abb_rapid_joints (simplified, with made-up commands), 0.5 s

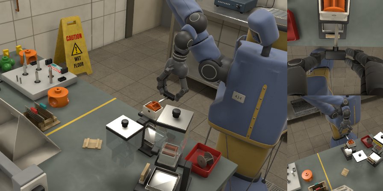R joints -3 141 34 138 -62 46 -93, 457 -295 197, 4 -7 -100, -17 -98 6, 54, tips 0 -38 176, 15 38 178, -15 38 178. Torso joints 376. Base. Camera 1635 219 975, -74 -41 -53, -53 85 8
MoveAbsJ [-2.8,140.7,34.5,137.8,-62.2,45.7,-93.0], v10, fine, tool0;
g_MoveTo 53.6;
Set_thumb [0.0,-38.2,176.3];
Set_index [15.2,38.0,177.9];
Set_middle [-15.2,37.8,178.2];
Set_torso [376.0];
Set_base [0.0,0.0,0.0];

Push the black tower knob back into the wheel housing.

MoveAbsJ [-7.9,140.0,37.3,134.9,-65.3,46.9,-96.7], v50, fine, tool0;
g_MoveTo 39.1;
Set_thumb [0.0,-13.6,169.4];
Set_index [15.2,18.1,173.0];
Set_middle [-15.2,17.3,173.2];
